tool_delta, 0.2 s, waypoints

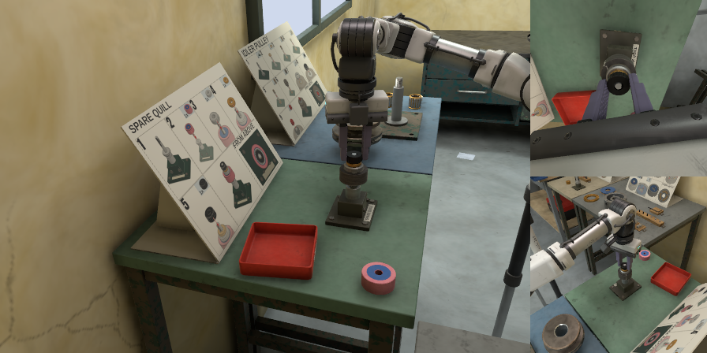R 152 401 824, 0 100 0, 100 0 -4, 30. Camera 545, -3 47 88, 100 6 0

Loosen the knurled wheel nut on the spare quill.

R500501500500499394470
